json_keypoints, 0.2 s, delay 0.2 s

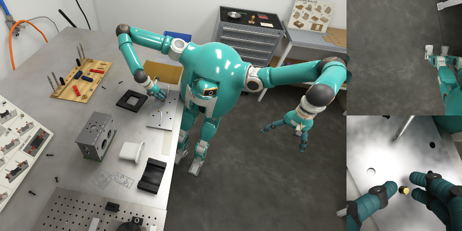R 211 -223 941, -43 33 -84, 4 94 35, 15, tips 0 -17 145, 12 14 146, -12 16 147. L 352 435 1193, 1 0 -100, 0 -100 0, 126, tips 0 75 145, 12 -74 147, -12 -74 147. Base. Camera 984 243 1804, -60 -29 -75, -51 86 8
{"right": {"points": [261.8, -263.5, 1041.8, 209.8, -239.8, 934.8, 211.2, -206.8, 947.2], "thumb": [0.0, -17.1, 145.3], "index": [11.5, 14.4, 146.1], "middle": [-11.5, 16.3, 146.5]}, "left": {"points": [351.5, 434.9, 1312.9, 352.1, 362.4, 1192.5, 352.0, 508.5, 1193.3], "thumb": [0.0, 75.1, 145.4], "index": [11.5, -74.1, 146.5], "middle": [-11.5, -74.1, 146.5]}, "base": [0.0, 0.0, 0.000]}

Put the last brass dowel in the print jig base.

{"right": {"points": [262.0, -263.5, 1069.5, 210.0, -240.2, 962.4, 211.5, -206.5, 975.1], "thumb": [0.0, -17.6, 145.3], "index": [11.5, 16.0, 146.2], "middle": [-11.5, 16.9, 147.1]}, "base": [0.1, 0.1, 0.000]}
